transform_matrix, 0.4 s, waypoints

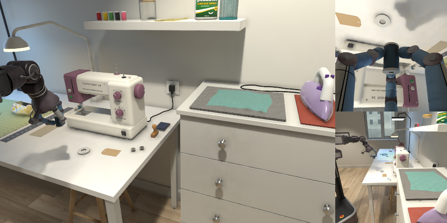R 322 524 199, 22 42 -88, -57 79 23, 26, tips 0 -21 146, 18 11 146, -18 10 146. Camera 411 -395 579, 34 85 -40, 93 -38 -2
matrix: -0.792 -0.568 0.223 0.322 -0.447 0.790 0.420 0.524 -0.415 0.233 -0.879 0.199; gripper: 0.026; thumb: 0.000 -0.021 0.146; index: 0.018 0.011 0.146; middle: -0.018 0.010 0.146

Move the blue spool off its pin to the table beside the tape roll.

matrix: -0.792 -0.568 0.223 0.322 -0.447 0.789 0.420 0.524 -0.415 0.233 -0.879 0.101; gripper: 0.010; thumb: 0.000 -0.016 0.144; index: 0.015 0.006 0.144; middle: -0.017 0.009 0.146
